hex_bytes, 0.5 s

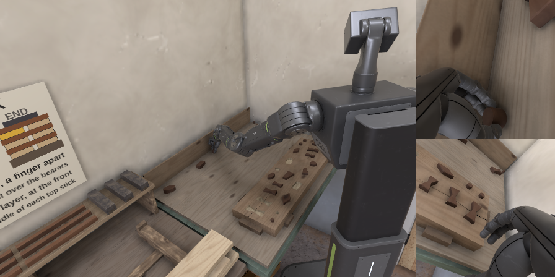R 647 684 1110, -2 100 4, -57 -4 82, 50, tips 13 8 104, 20 70 105, 5 71 106, -9 34 56, -18 33 50. L -53 799 1324, -32 95 -5, 17 0 -99, 18, tips 12 -22 104, 20 -53 106, 5 -53 105, -8 -33 50, -18 -33 45. Base. Camera 837, -5 47 88, 99 11 0

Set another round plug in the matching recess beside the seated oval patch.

8048017FE8008008005FC80080080080080080080080080080080080080080080098AB024D68E2813A60F3E8008008008008008008008008007F57EA7E27F97E77F0800800800
